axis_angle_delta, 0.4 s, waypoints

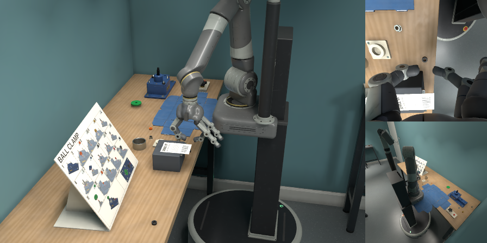R 233 278 58, 0 0 -100, -100 4 0, 29, tips 0 -27 158, 30 124 157, 0 25 160, -30 125 157. Base. Camera -110 1823 953, 21 -87 -45, -97 -23 -1

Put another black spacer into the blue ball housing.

position: 0.3 0.1 -4.9; gripper: 2.9; thumb: 0.0 0.0 0.0; index: 0.0 0.0 0.0; middle: 0.0 0.0 0.0; ring: 0.0 0.0 0.0
base: 0.0 0.0 0.0
